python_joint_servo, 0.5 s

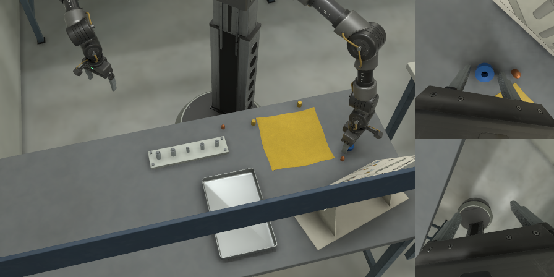R joints 74 36 -100 92 -71 -13 145, 504 -274 172, 0 0 -100, 0 -100 0, 110. L joints 37 75 -118 68 -10 10 -5, 181 697 18, 0 0 -100, 98 -18 0, 62. Torso joints 945. Base. Camera 1358 783 1690, -46 -30 -84, -51 86 -3
right.servo_j([1.296, 0.625, -1.748, 1.601, -1.236, -0.232, 2.527])
right.gripper.move(0.110)
left.servo_j([0.641, 1.313, -2.051, 1.192, -0.173, 0.169, -0.087])
left.gripper.move(0.062)
torso.move(0.945)
base.move(0.000, 0.000, 0.000)

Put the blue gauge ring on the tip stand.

left.servo_j([0.631, 1.303, -2.049, 1.183, -0.165, 0.167, -0.082])
left.gripper.move(0.022)
